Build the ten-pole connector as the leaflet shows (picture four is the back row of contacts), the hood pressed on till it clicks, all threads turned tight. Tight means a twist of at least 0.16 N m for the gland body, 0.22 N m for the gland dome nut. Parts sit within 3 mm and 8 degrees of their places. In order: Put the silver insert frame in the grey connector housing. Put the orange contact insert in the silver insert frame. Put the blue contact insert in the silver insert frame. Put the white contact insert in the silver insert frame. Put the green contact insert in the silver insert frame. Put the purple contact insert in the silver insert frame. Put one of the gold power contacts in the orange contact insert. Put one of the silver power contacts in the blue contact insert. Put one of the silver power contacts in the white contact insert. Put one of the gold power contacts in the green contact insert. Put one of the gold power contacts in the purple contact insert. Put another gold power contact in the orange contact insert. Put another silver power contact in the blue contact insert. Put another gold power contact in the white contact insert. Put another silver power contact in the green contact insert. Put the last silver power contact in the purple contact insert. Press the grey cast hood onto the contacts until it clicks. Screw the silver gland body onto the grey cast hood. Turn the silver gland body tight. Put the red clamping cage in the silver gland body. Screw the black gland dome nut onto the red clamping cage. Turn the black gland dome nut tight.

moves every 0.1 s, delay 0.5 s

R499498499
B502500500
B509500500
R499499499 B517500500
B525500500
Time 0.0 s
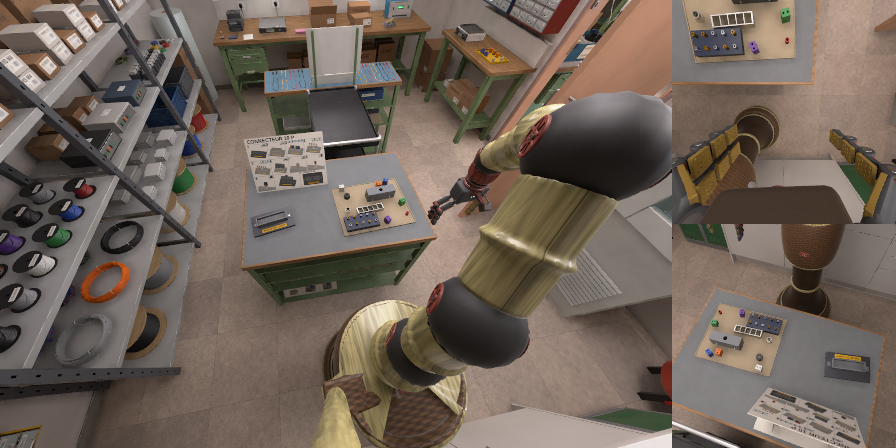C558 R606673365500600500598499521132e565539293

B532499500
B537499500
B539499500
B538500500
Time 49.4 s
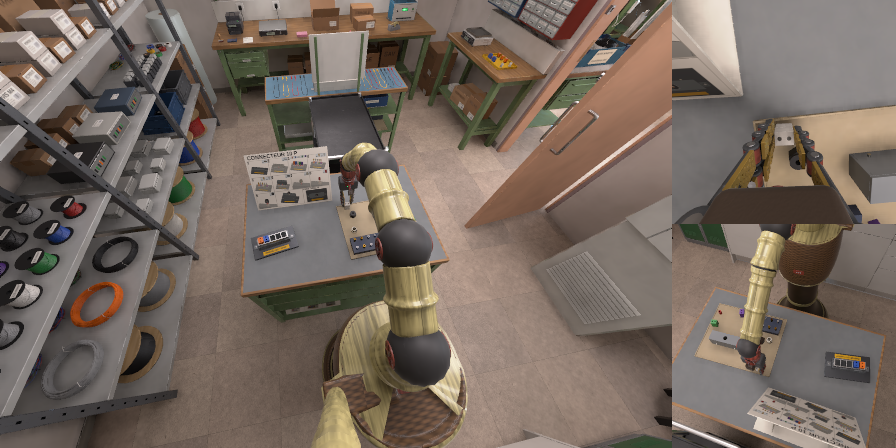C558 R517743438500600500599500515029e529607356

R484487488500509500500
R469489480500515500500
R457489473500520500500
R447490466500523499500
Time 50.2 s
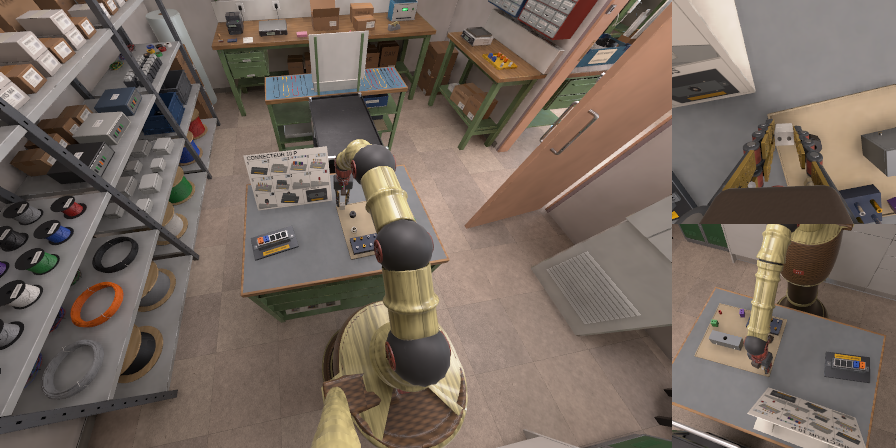C558 R505737431500600500600500494029e522599352

R442489463499524501500
R442489463500523500500
R441489462500523500500
R441489462500523500500
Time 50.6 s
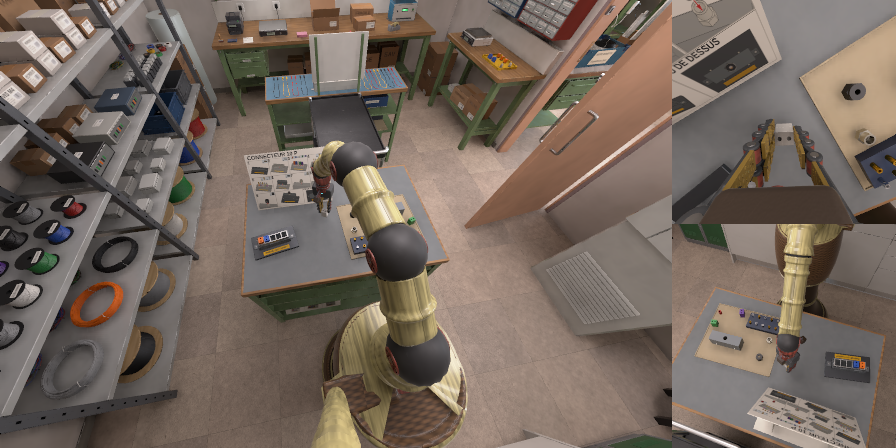C558 R481733417501600501593499462029e509592344

R443489464500524501500
R448490467499523501500
R455491471499522501500
R464494476500520501500
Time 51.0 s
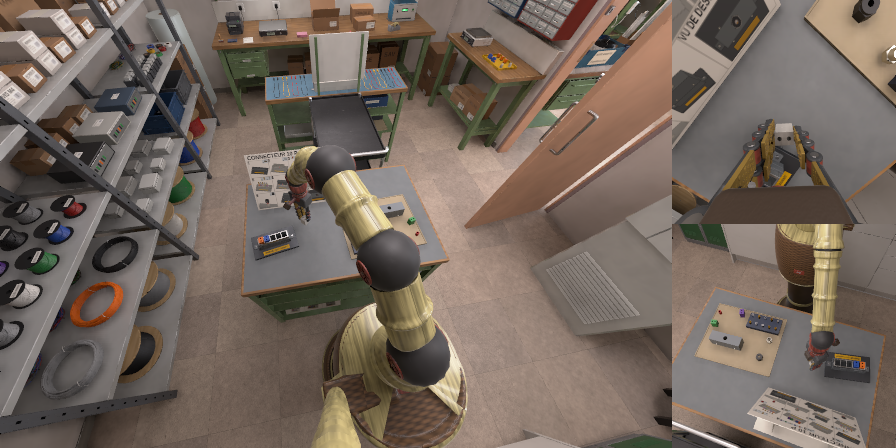C558 R457729403501600501575500434029e496588335

R473498481500516501500
R483502488500511501500
R492506493500506500500
R497506497500503500500
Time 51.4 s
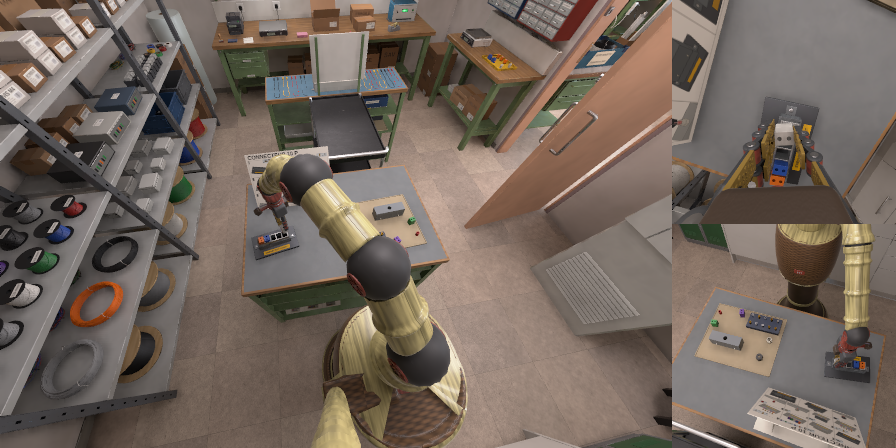C558 R435726390501600500550500414029e485587328

R500503499
R501499500500500501500
hold
hold
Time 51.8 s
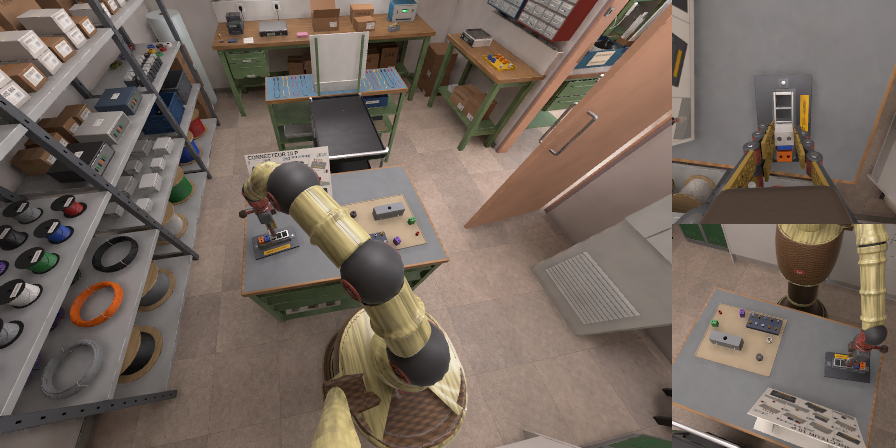C558 R427727385501600500535500406029e481588325

hold
hold
hold
hold
